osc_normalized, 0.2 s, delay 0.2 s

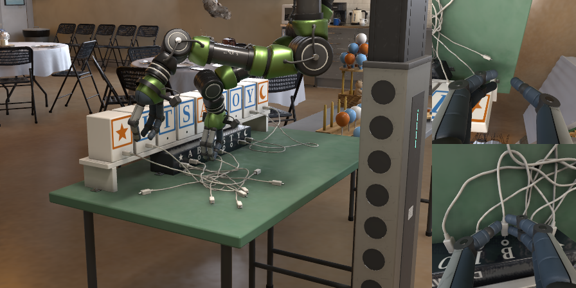R 424 95 839, 5 14 -99, -5 99 14, 5, tips 0 -11 145, 12 10 146, -12 13 147. L 379 489 991, 26 0 -96, 0 100 -1, 22, tips 0 20 146, 12 -19 146, -12 -19 147. Base. Camera -579 1659 1328, 52 -82 -24, -85 -53 -1

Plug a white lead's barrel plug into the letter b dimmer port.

[0.001, 0.002, -0.005, 0.000, 0.000, 0.000, 1.00, 0.000, 0.000, 0.000, 0.000, 0.000, 0.000, 0.000, 0.000, 0.000, 0.000, 0.000, 0.000, 0.000, 0.000, 0.000, 0.65, 0.000, 0.000, 0.000, 0.000, 0.000, 0.000, 0.000, 0.000, 0.000, 0.000, 0.000, 0.000]
